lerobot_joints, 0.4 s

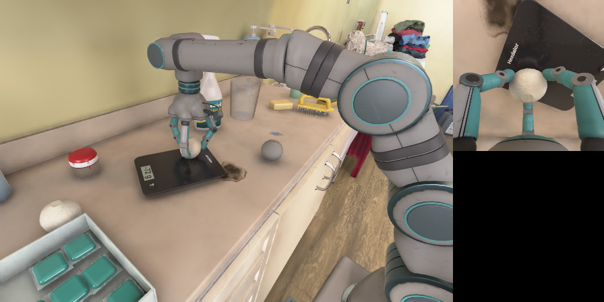R joints -13 23 6 68 0 83 -57, 636 74 61, 0 0 -100, 34 94 0, 60, tips 0 -40 178, 35 19 177, -34 18 177. Camera 140 429 446, 58 -61 -55, -69 -72 7
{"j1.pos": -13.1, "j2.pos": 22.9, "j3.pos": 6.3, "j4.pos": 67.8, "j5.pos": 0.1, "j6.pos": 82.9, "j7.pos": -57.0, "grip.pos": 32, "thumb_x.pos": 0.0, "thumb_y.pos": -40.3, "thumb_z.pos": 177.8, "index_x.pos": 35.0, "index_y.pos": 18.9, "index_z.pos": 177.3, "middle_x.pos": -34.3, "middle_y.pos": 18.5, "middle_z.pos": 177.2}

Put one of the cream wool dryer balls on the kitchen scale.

{"j1.pos": -13.1, "j2.pos": 22.9, "j3.pos": 6.3, "j4.pos": 67.9, "j5.pos": 0.1, "j6.pos": 82.8, "j7.pos": -57.0, "grip.pos": 34, "thumb_x.pos": 0.0, "thumb_y.pos": -42.4, "thumb_z.pos": 177.9, "index_x.pos": 37.1, "index_y.pos": 20.6, "index_z.pos": 177.4, "middle_x.pos": -36.4, "middle_y.pos": 20.1, "middle_z.pos": 177.3}
